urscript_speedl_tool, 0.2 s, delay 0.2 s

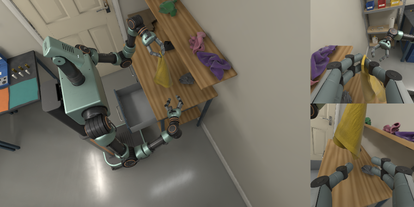R 54 1048 542, 2 17 99, 93 -37 5, 37, tips 0 -27 146, 12 26 147, -12 26 146. L -17 819 728, 61 44 -66, -79 25 -56, 0, tips 0 10 146, 12 -7 148, -12 -4 147. Base. Camera 2148, -6 90 44, 100 6 0

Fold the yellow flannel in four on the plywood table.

speedl(in_tool([0.000, 0.000, 0.000, 0.00, 0.00, 0.00]), a=5) # right
rq_move(180) # right
set_thumb([0.000, 0.000, 0.000]) # right
set_index([0.000, 0.000, 0.000]) # right
set_middle([0.000, 0.000, 0.000]) # right
speedl(in_tool([-0.007, -0.005, 0.017, 0.03, -0.06, -0.57]), a=5) # left
rq_move(255) # left
set_thumb([0.000, 0.000, 0.000]) # left
set_index([0.000, 0.000, 0.000]) # left
set_middle([0.000, 0.000, 0.000]) # left
set_base([0.000, 0.000, 0.00])
